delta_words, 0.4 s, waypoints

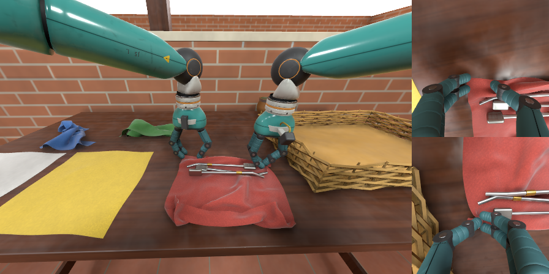R 161 245 304, -3 100 2, -100 -3 4, 0, tips 0 -6 143, 12 7 144, -12 6 144. L -44 243 342, -1 100 1, 98 1 -21, 34, tips 0 26 145, 12 -25 146, -12 -26 146. Base. Head 0 29. Camera 260, 0 48 88, 100 0 0

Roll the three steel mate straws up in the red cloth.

R right 1 down 5 near 1 tipaway 0 open 1t500507497i500496499m500494498 L right 2 down 4 tipaway 0 close 26t500486496i500512497m500512498 B500500500
